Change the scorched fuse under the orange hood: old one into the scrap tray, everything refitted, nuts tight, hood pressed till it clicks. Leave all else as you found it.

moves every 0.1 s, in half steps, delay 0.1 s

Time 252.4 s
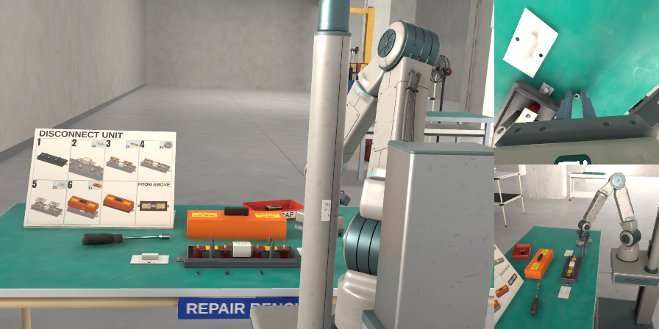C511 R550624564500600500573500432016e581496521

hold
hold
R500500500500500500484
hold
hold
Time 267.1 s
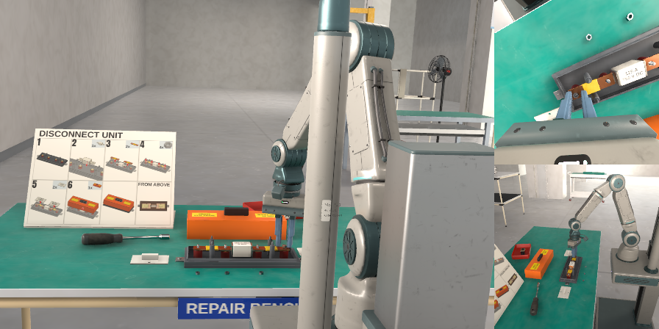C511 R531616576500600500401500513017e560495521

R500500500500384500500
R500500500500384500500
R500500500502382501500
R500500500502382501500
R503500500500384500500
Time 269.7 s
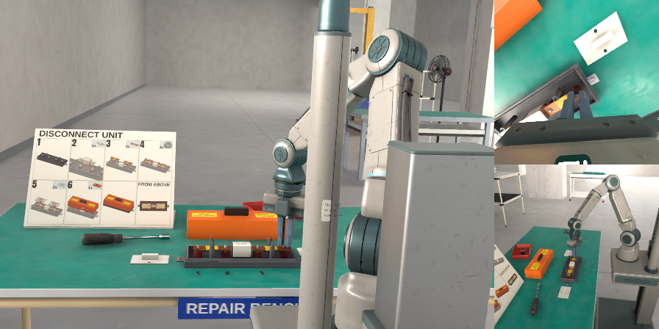C511 R532616576500600500588500453009e578499530

R497502500500620500500
R497502500500620500500
R497502500498620499500
R496502502498620499500
R496502502500620500500
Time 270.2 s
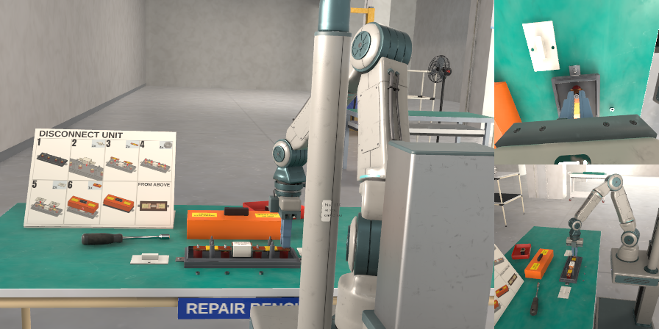C511 R532616576500600500499500400009e569496525

R497502503500620500500
R496502505500622500500
R496502505500622500500
R496502505501620498500
R496502505501620498500
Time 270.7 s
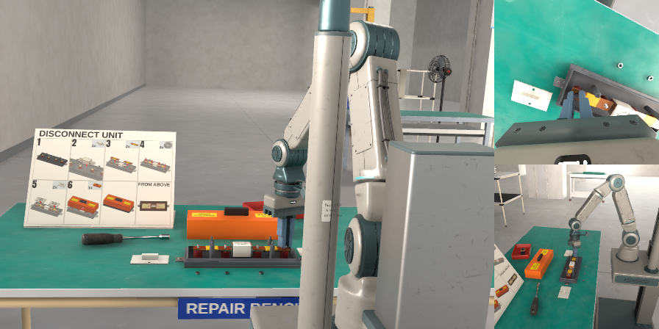C511 R532616576500600499411500455009e563495523

R498502506502620501500e487498497
R498502506502620501500
R498502506502620501500
R499502504501620498500
R499502504501620498500
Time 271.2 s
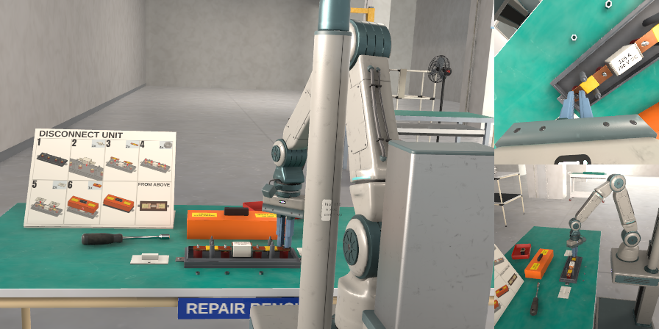C511 R531616576500600499419500558009e558495521

R499502504501620498500
R500502503500620500500
R500502503500620500500
R500502503501614498500
R500502503501574498500
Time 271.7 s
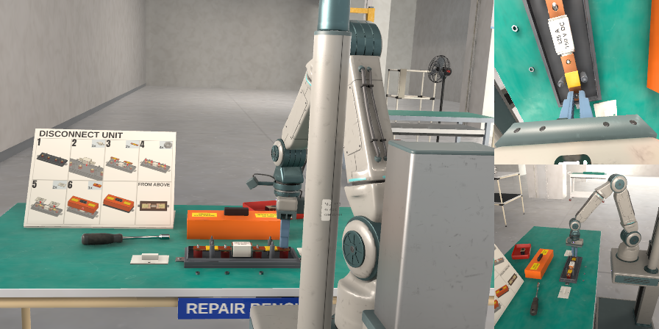C511 R531616576499600500514501599009e554495519

hold
hold
hold
R500502500500498500510
R500502500500500500508
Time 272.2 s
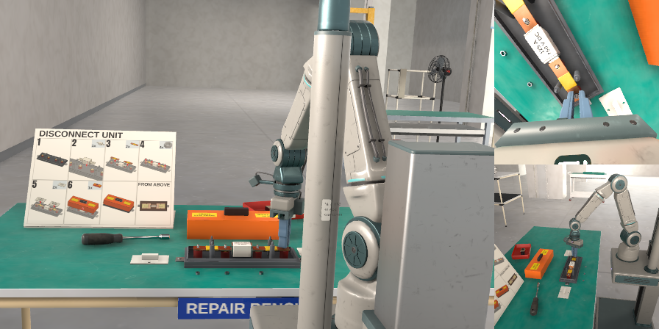C511 R531616576500600500535500594011e552495518

hold
hold
R500500500500474500500
R502500501500428500500
R502500501500396500500
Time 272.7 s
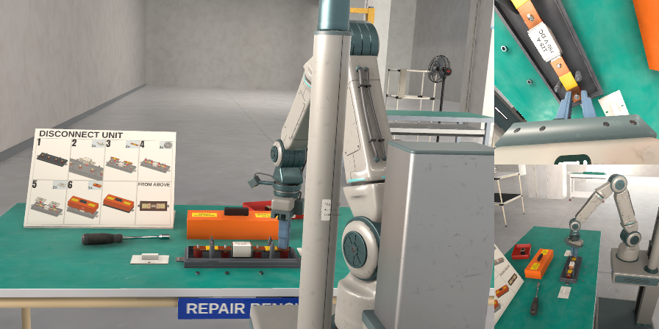C511 R531616576500600500523500597017e552495519

R500500500500384500500
R500500500502382501500
R500500500502384501500
R502498501500384500500e523502509
R500500500500384500500
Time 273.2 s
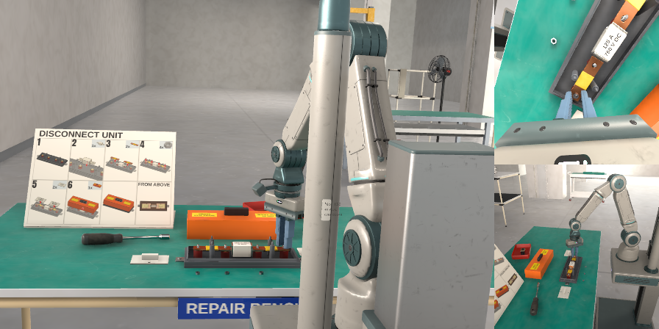C511 R531616576500600501428499569017e556495520

R500500500500384500500
R500500500500382500500
R500500500500382500500
R502500501500384500500
R501500498500384500500
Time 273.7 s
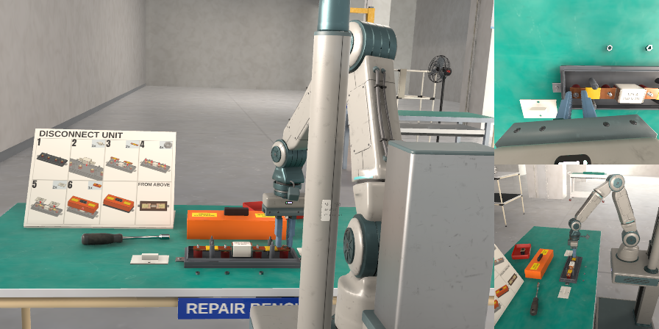C511 R531616576500600500404500471017e561495522

R500500500500384500500
R500500500500384500500
R502500501502384501500
R501500498502382501500
R501500498500382500500
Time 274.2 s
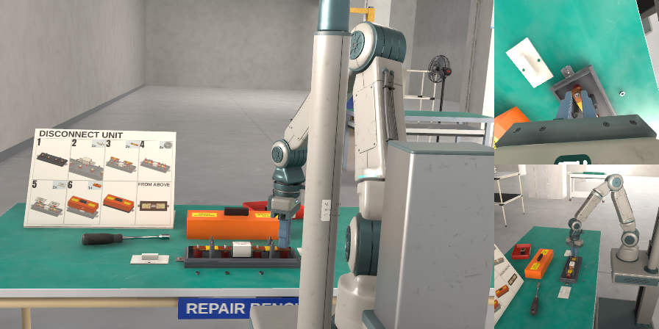C511 R532616576500600500478500402017e566496525

R500500500500384500500
R500500503502384501500
R502498501502384501500e537510515
R501500498500384500500
R500500500500384500500
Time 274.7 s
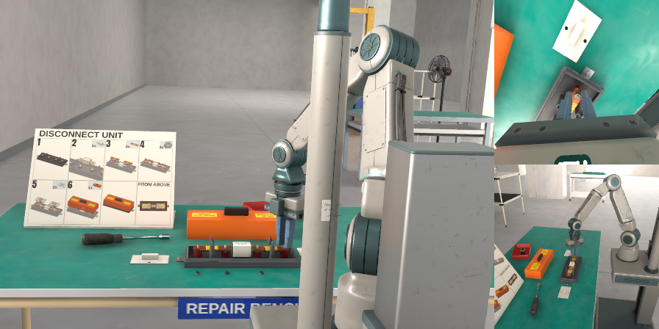C511 R532616576500600500574500433017e574498528

R500500500502384501500
R500498500502398501500
R500500500502426501500
R500500500500456500483
hold
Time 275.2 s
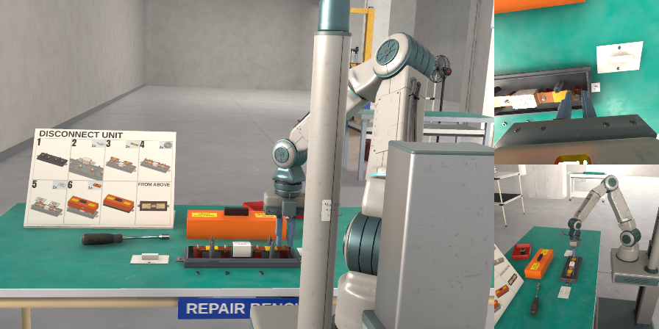C511 R532616576500600500599500512017e583501532

R500500500500496500500
hold
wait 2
R500500500500548500500
R500500500500598500500
R500500500498620499500
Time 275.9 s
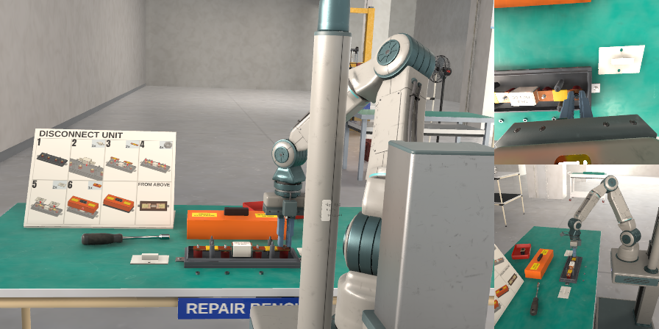C511 R532616576500600500600500505009e582501532

R500500500498620499500
R500502500498620499500
R497502500500620500500
R497502500500620500500
R497502500498620499500
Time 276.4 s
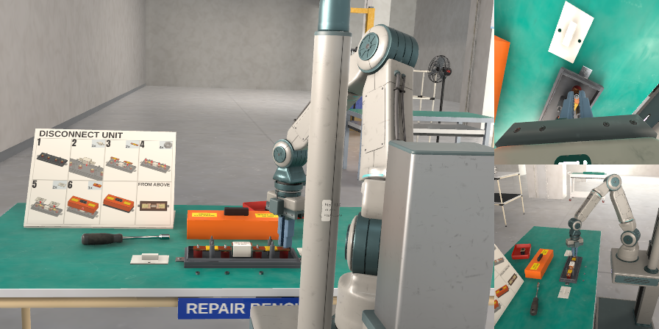C511 R532616576500600500550500414009e572497527

R496502502498620499500
R496502502500620500500
R497502503500620500500
R496502505500620500500
R496502505500620500500
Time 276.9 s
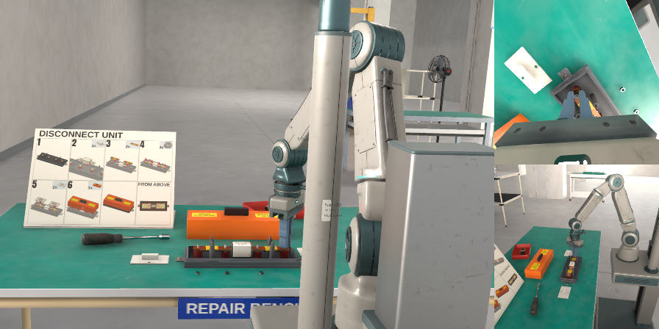C511 R532616576500600500447500415009e565496524

R496502505502620501500
R496502505502620501500
R496502505501620498500e487500497
R498502506501620498500
R499502504502620501500
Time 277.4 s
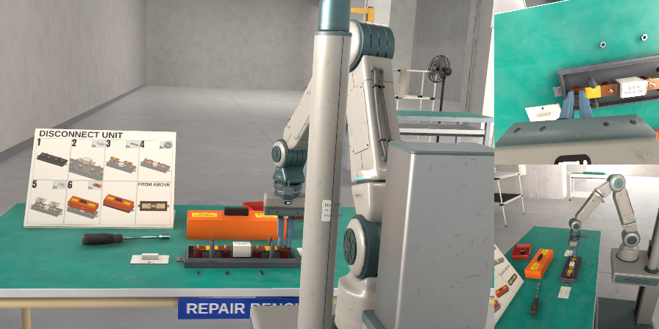C511 R532616576500600499400500508009e560495521

R499502504502620501500
R499502504500620500500
R499502504501622498500
R499502504501622498500
R500502503501620498500
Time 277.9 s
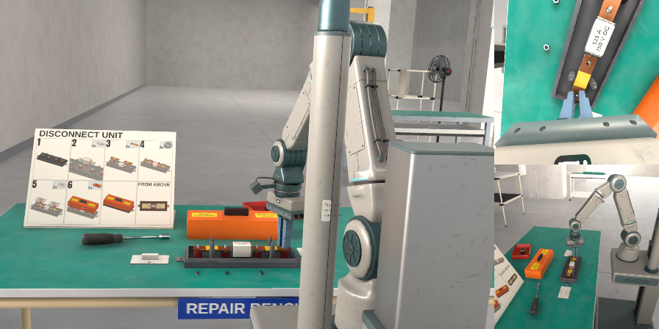C511 R531616576500600500461500592009e555495520

R500502503500612500500
R500502503500572500500
hold
hold
hold
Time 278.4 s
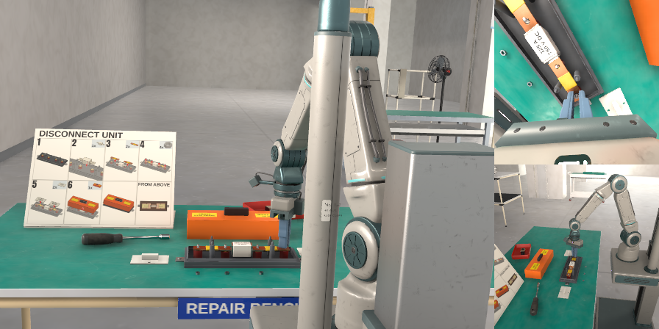C511 R531616576500600500535500594009e552495519

R500502500500500500510
R500502500500500500508
hold
hold
R502500501500474500500
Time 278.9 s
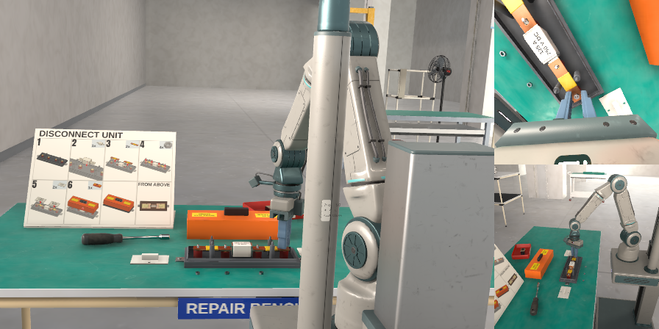C511 R531616576500600500536500593017e552495519

R502500501502428501500
R500500500502396501500
R501500498500384500500
R500500500500382500500
R500500500500384500500
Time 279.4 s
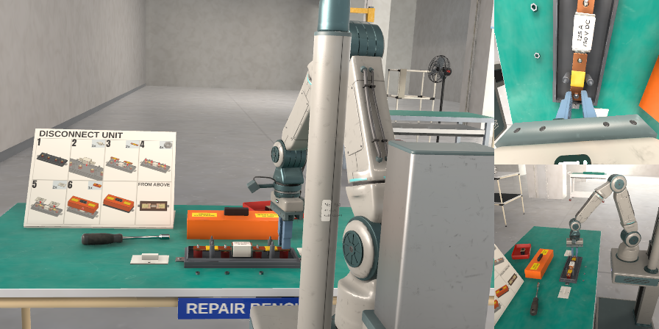C511 R531616576500600500462500593017e555495520

R500498500502384501500
R500500500500384500500
R502500501500382500500
R500500500500382500500
R500500500502384501500
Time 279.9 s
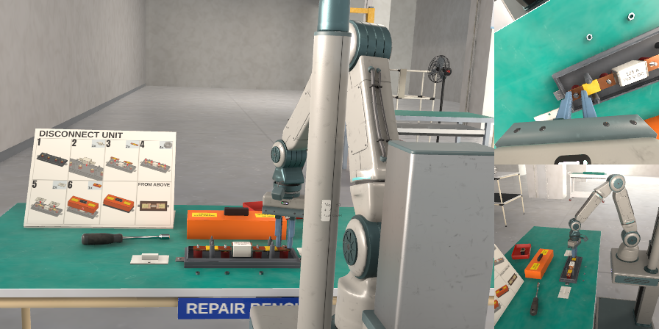C511 R531616576500600500401500512017e559495521

R500500500500384500500e525502511
R500500500500384500500
R502500501500384500500
R501500498500384500500
R500500500500384500500
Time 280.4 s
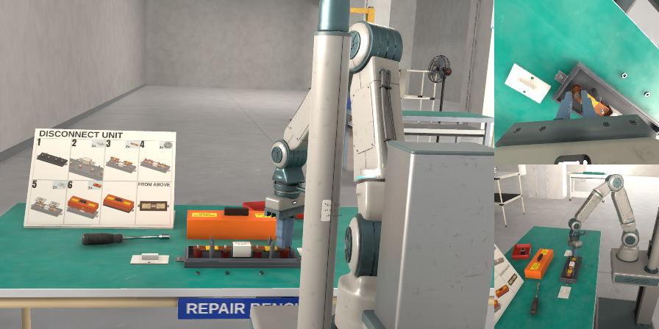C511 R532616576500600500440500420017e564496524

R500500500502382501500
R500500500502382501500
R503500500500384500500
R502498501500384500500
R500498500502384501500
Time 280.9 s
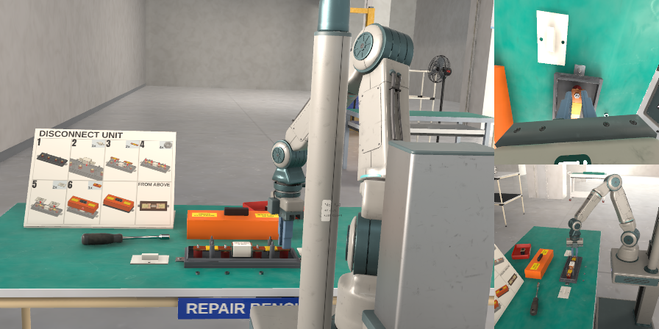C511 R532616576500600500540500408017e571497526

R500500500502384501500
R500500500500384500500
R502500501500384500500
R502500501502398501500e540516521
R500500500502426501500
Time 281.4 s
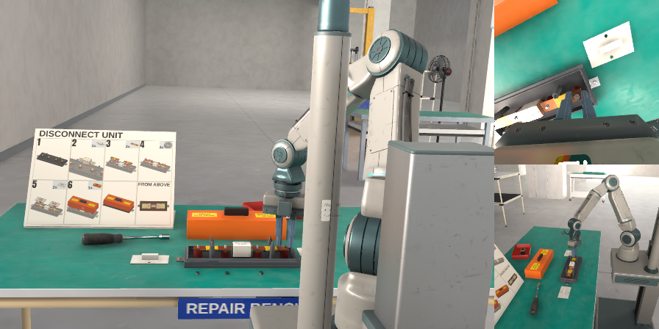C511 R532616576500600500599500489017e579500531

R500500500500456500483
R498500499500482500500
R501500498500496500500
hold
hold
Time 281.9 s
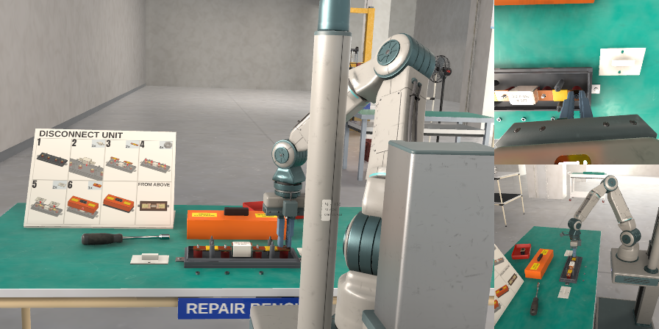C511 R532616576500600500599500517009e584502533

hold
R501500498498546499500
R501500498498594499500
R500500500498614499500
R500500500500616500500
R498502499500616500500
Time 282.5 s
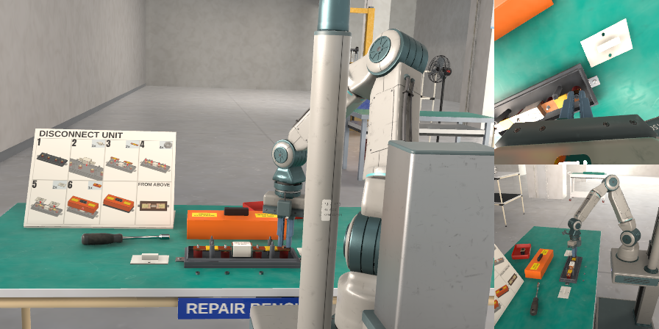C511 R532616576500600500594500465009e578499530

R498502499498616499500
R497502500498614499500
R497502500500614500500
R496502502500614500500
R496502502500616500500
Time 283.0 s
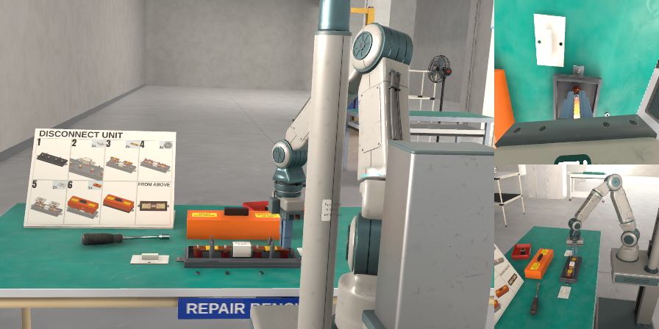C511 R532616576501600500517500401009e569496526

R496502502500616500500
R496502505502614501500
R496502505502614501500
R496502505500616500500
R496502505500616500500
